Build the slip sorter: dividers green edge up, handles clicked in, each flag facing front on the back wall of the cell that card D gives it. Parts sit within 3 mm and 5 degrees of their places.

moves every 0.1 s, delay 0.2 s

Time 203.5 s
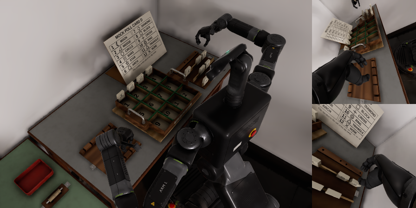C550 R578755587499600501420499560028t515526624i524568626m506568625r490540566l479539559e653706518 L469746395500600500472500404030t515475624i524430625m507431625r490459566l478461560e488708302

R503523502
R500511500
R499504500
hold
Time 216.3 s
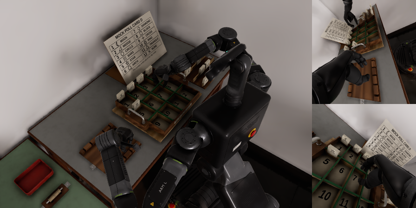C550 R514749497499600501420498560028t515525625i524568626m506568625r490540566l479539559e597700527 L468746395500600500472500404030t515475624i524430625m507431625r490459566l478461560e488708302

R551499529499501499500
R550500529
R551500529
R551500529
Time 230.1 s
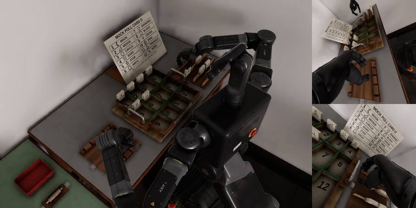C550 R546748532499600501420499560028t515525625i524568626m506568625r490540566l478539559e645702522 L468746395500600500472500404030t515475624i524430625m507431625r490459566l478461560e488707302

R547503533
R544509532
R539517528
R530525522
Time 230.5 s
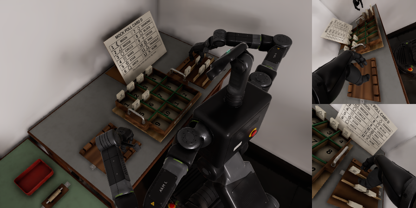C550 R566751546499600500420499560028t515525625i524568626m506568625r490540566l478539559e661703513 L468746395500600500472500404030t515475624i524430625m507431625r490459566l478461560e488707302

R520530515
R511531509
R504525504
R501516501
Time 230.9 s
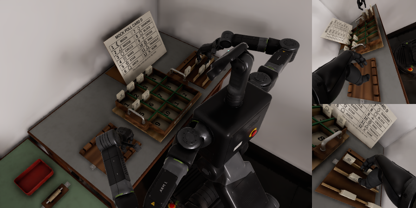C550 R573761552499600500420499560028t515525625i524568626m506568625r490540566l478539559e666705509 L469746395500600500472500404030t515475624i524430625m507431625r490459566l478461560e488707302

R500507500
hold
hold
hold
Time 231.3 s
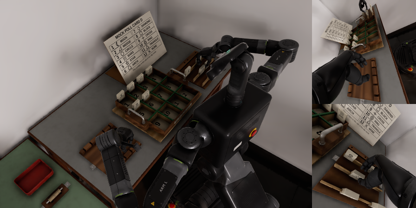C550 R574765552499600500420499560028t515525625i524568626m506568625r490540566l478539559e666705509 L468746395500600500472500404030t515475624i524430625m507431625r490459566l478461560e488707302

hold
R498500501
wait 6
R498509500500500499500t500503499i500497499m500499499
R497518500t500508498i499495499m500497499r500500499
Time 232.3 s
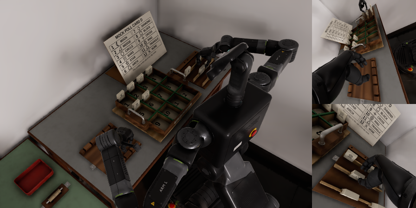C550 R574765552499600500420499560028t515525625i524568626m506568625r490540566l478539559e666705509 L468746395500600500472500404030t515475624i524430625m507431625r490459566l478461560e488707302

R498522500t500502500i500498500m500499500r500501500
R499517501t500504499i500498500m500498500r500500499
R500510501t501507498i500497499m500497499r500500497l501501498
Rt500499500i500501500m500499500r500500501l501500501
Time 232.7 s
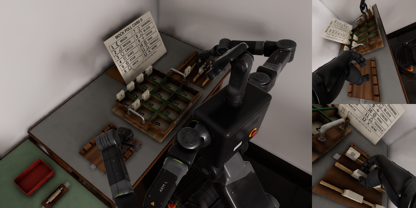C550 R573772552500600500420500560021t515530624i524565625m506567625r490540566l478539559e664707511 L468746395500600500472500404030t515475624i524430625m507431625r490459566l478461560e488707302

Rr500500501
Rt499494502i500499501m500499501r500500502
Rt500497501i500496500m500496501
Ri500495500
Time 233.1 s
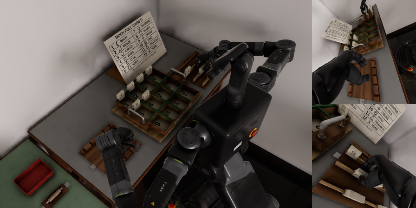C550 R573773552500600500420500560021t515529624i524565625m506565625r490540566l479539560e664707511 L468746395500600500472500404030t515475624i524430625m507431625r490459566l478461560e488707302

Ri500494500m500495500
Ri500495500m500494500
Ri500494500m500494500
Ri500499500m500494500
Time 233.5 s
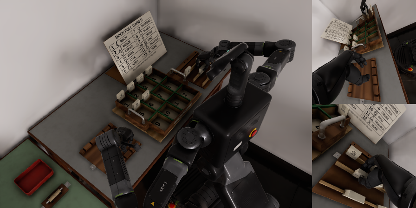C550 R573773552500600500420500560015t515528625i524558626m506558626r490540566l479539560e664707511 L468746395500600500472500404030t515475624i524430625m507431625r490459566l478461560e488707302

Rt500504499i499498499m500498499l500500499
Rt501509498i499496498m500497497r500500498l500501498
Rt501512497i499494498m500496497r500500497l501500497
Ri499494498m500495497r500500497l501500497
Ri499493498m499494498r500500497l501500497
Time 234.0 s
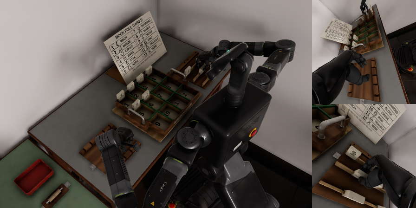C550 R573773552500600500420500560012t515530624i524557625m506557625r490540565l479539559e664707511 L468746395500600500472500404030t515475624i524430625m507431625r490459566l478461560e488707302

Rr500500497
Rr500500497l500500498
Rt501510497m500494497r500500497l500500498
hold
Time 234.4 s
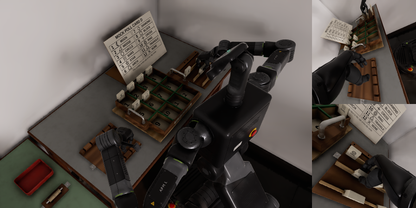C550 R573773552500600500420500560011t515531624i524556626m506557626r490540561l479539555e664707511 L468746395500600500472500404030t515475624i524430625m507431625r490459566l478461560e488707302

R500493500r500501497l500501498
R500481500
R498465499
R495452497m499495498r500501499l500501499
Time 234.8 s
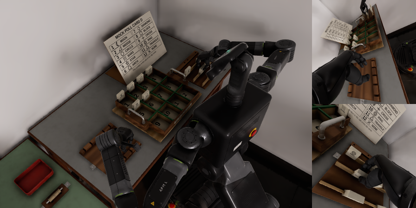C550 R573770552500600500420500560011t515531624i524556626m507556625r490541558l479540553e664706510 L468746395500600500472500404030t515475624i524430625m507431625r490459566l478461560e488707302

R485447492
R474450486
R462461479r499501499l500501499e475491520
R453476474
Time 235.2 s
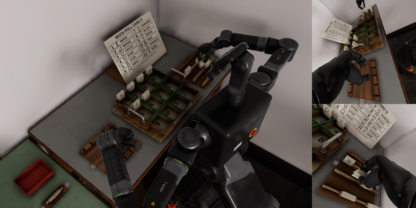C550 R566749548500600500420500560011t515531624i524556626m506556625r490542557l478541552e663704512 L469746395500600500472500404030t515475624i524430625m507431625r490459566l478461560e488707302

R448488471
R446495470
R447499470
R446500469500500501500
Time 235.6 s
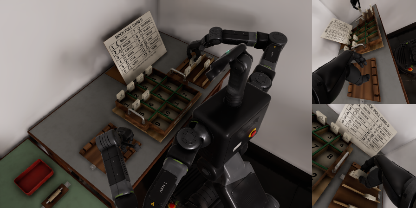C550 R549745537500600500420500560011t515531624i524556626m506556625r490542556l478542551e647701521 L468746395500600500472500404030t515475624i524430625m507431625r490459566l478461560e488708302

R446500469e443493516
R447500470e441492512
R448499470501500501500e440494508
R448501470e439497504
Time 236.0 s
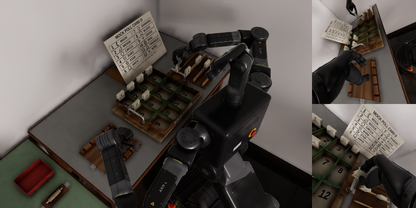C550 R525745523500600500420500561011t515531624i524556626m506556625r490542556l478542551e625699528 L468746395500600500472500404030t515475624i524430625m507431625r490459566l478461560e488708302

R449503471e441499500
R452511473e444502496
R461521477
R472528483
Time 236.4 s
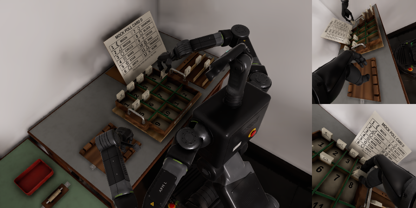C550 R507747513499600501420499561011t515531624i524556626m506556625r490542556l478542551e601698528 L468746395500600500472500404030t515475624i524430625m507431625r490459566l478461560e488708302

R484531490500500501500
R493526496
R499517500
hold
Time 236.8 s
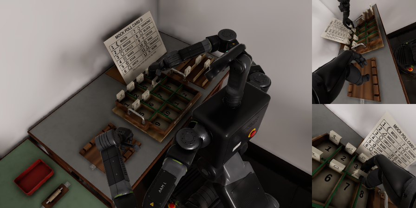C550 R499758508499600501420499561011t515531624i524556626m506556625r490542556l478542551e591704526 L468746395500600500472500404030t515475624i524430625m507431625r490459566l478461560e488708302

hold
R501499500
hold
hold
Rt500511497i498493497m500496498r500501499
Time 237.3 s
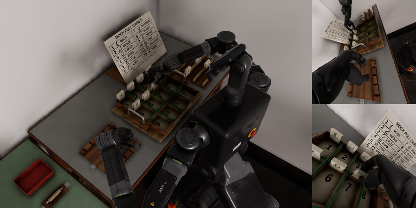C550 R499760508499600501420498561011t515531624i524556626m506556625r490542556l478542551e591706526 L468746395500600500472500404030t515475624i524430625m507431625r490459566l478461560e488708302

hold
R502499501
hold
hold
hold
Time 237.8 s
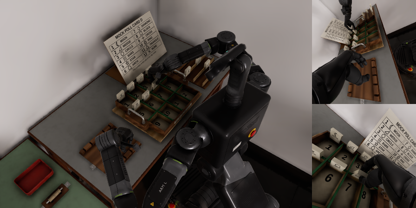C550 R499760508499600501420498561010t514531624i523555625m506557625r490543556l478542551e592706526 L468746395500600500472500404030t515475624i524430625m507431625r490459566l478461560e488708302

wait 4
R500500500499501498500
R499500501498501497500t502511497
R498499501498502496500
R498500501
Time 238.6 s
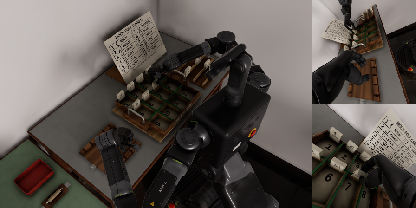C550 R499760508501600499421501561010t514531624i523555625m506557625r490543556l478542551e590705526 L468746395500600500472500404030t515475624i524430625m507431625r490459566l478461560e488708302

R499503500
R501505501
R502505501
R501505501
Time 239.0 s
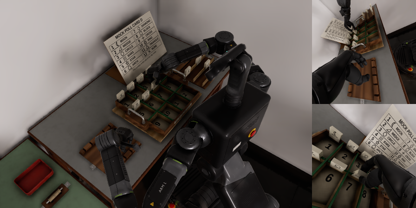C550 R498761508503600499422503562010t514531624i523555625m506557625r490543556l478542551e589706526 L468746395500600500472500404030t515475624i524430625m507431625r490459566l478461560e488708302

R501505500
R500505500
R501504501
R501504501
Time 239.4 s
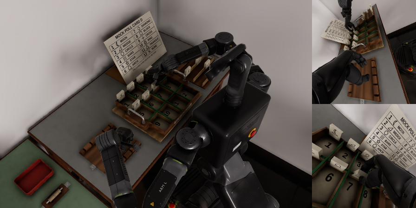C550 R498764508503600499422503562010t514531624i523555625m506557625r490543556l478542551e589707526 L468746395500600500472500404030t515475624i524430625m507431625r490459566l478461560e488708302

R501505501
R501505500e497499499
R501505500
R501503501
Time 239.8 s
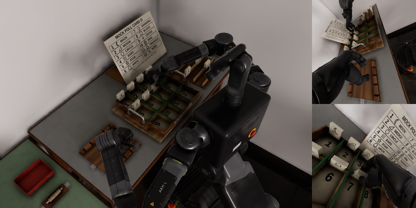C550 R498766508503600499422503562010t514531624i523555625m506557625r490543556l478542551e589708526 L468746395500600500472500404030t515475624i524430625m507431625r490459566l478461560e488708302

hold
hold
hold
Rt501505499i499496499m500498499
R500500500t501500500i500499500m500499500
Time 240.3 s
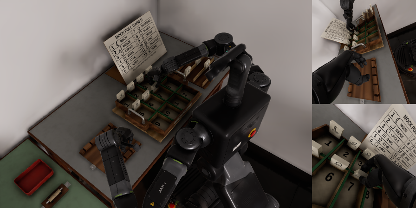C550 R498767508503600499422503562013t514529624i524556625m506558626r490543556l478542551e589708526 L468746395500600500472500404030t515475624i524430625m507431625r490459566l478461560e488708302

Rt500499500i500501500m500501500
Rt500499500i500502500m500502500
Rt500498500i500503500m500503500
Rt500497500i500503500m500503500
Ri500503500m500503500
Rt500499500i500506500m500505500r500499504l500499503
Rt501501500r500499503
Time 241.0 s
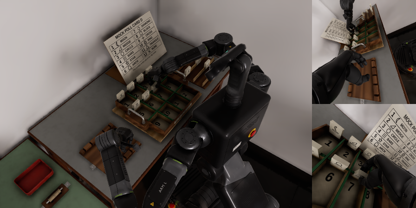C550 R498767508503600499422503562020t514526624i524560625m506561626r490543556l478542551e589708525 L468746395500600500472500404030t515475624i524430625m507431625r490459566l478461560e488708302

Rt501502500r500498507l501498506
R501492501t501499500i500504500m500504500r500499504l500499503
R502481501l500500503
R508470507i500503500m500503500r500500502l500500502
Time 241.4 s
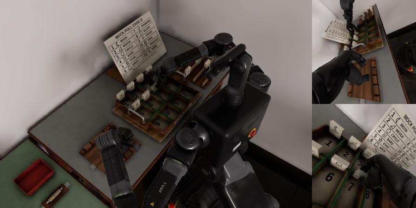C550 R498766508503600499422503562023t515527624i524565625m506565626r490541562l478540556e589708526 L468746395500600500472500404030t515475624i524430625m507431625r490459566l478461560e488708302

R520464517r500500502
R532468529r500500502
R541479537r500500502l501500501e551489508
R545491541500499500500e554495505
